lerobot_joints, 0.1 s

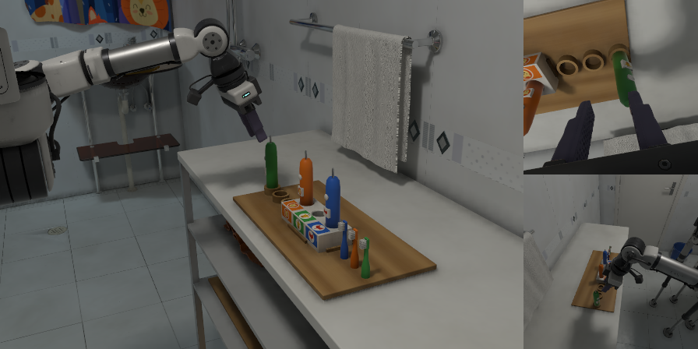R joints -69 93 79 105 90 78 164, 786 108 167, 36 -14 -92, 36 93 0, 37. Torso joints 639. Camera 16 -715 507, 64 68 -36, 71 -70 -4
{"j1.pos": -68.9, "j2.pos": 93.2, "j3.pos": 78.6, "j4.pos": 104.9, "j5.pos": 90.1, "j6.pos": 78.3, "j7.pos": 164.1, "grip.pos": 33, "t1.pos": 639.2}

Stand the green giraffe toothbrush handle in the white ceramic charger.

{"j1.pos": -69.2, "j2.pos": 93.4, "j3.pos": 78.3, "j4.pos": 102.2, "j5.pos": 89.4, "j6.pos": 78.6, "j7.pos": 167.3, "grip.pos": 33, "t1.pos": 639.4}
